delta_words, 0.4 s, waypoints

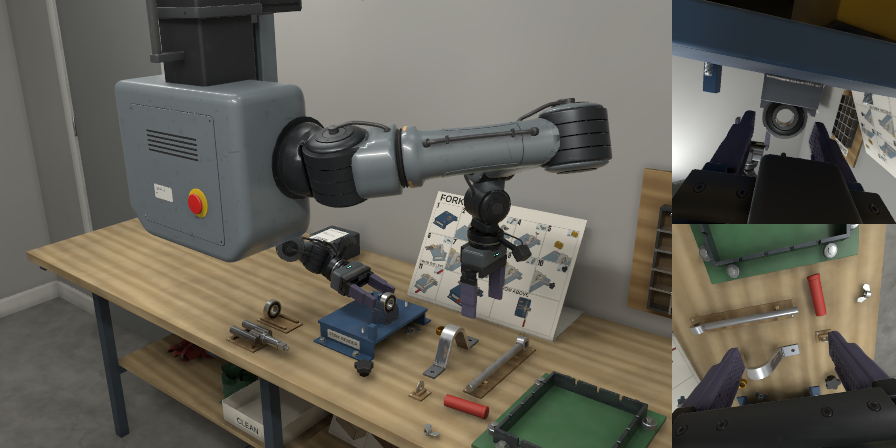R 274 612 1225, 0 100 0, -66 0 -75, 94. L 85 718 1484, 73 24 -64, 66 0 75, 63. Base. Camera 818, -1 34 94, 100 3 0

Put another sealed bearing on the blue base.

R right 0 L left 83 up 33 away 51 tipaway 16 tipleft 18 open 7 B500500500
